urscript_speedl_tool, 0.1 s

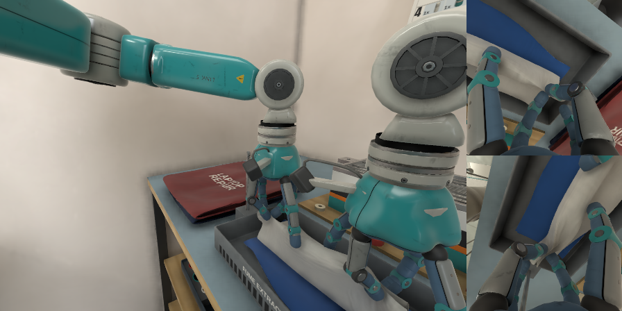R 151 194 180, 0 100 1, 97 0 25, 0, tips 0 -2 120, 75 0 122, 0 11 120, -40 0 123. L 70 197 338, 0 100 -1, -97 0 -24, 0, tips 0 11 120, 76 0 122, 0 -1 118, -41 0 123. Base. Head 39 15. Camera 271, 0 26 97, 100 0 0

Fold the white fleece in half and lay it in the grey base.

speedl(in_tool([-0.006, -0.018, 0.012, 0.00, 0.00, 0.00]), a=5) # right
rq_move(255) # right
set_thumb([0.000, 0.000, 0.000]) # right
set_index([0.000, 0.000, 0.000]) # right
set_middle([0.000, 0.000, 0.000]) # right
set_ring([0.000, 0.000, 0.000]) # right
speedl(in_tool([0.005, 0.017, 0.024, 0.00, 0.00, 0.00]), a=5) # left
rq_move(255) # left
set_thumb([0.000, 0.000, 0.000]) # left
set_index([0.000, 0.000, 0.000]) # left
set_middle([0.000, 0.000, 0.000]) # left
set_ring([0.000, 0.000, 0.000]) # left
set_base([0.000, 0.000, 0.00])
set_head([0.00, 0.00])
